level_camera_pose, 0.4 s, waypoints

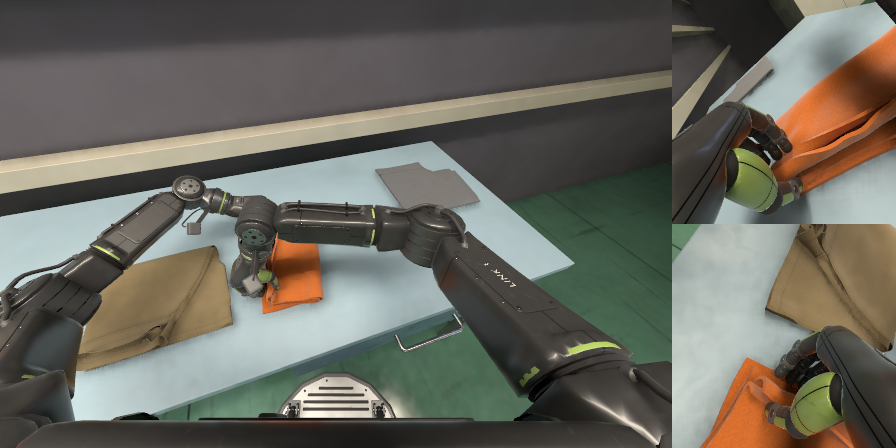R -163 504 235, 33 94 5, -93 33 -14, 27, tips 15 26 125, 21 67 125, 4 68 125, -13 68 122, -28 68 109. L -185 503 416, 32 95 5, -93 33 -14, 28, tips 15 -26 124, 20 -69 125, 4 -68 125, -13 -67 122, -27 -68 109. Base. Head 0 49. Camera 1377, 0 75 66, 100 0 0
R459626309533594505407533486027t500500500i500500500m500500500r500500500l500500500 L454626354532595505407533486028t500500500i500500500m500500500r500500500l500500500 B500500500 E500500

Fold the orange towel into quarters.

R453626308518598503403518486024t500502500m500499500r500499500l500501500 L448626353518598503403518485005t501480495i500506499m500505499r500502500l500501500
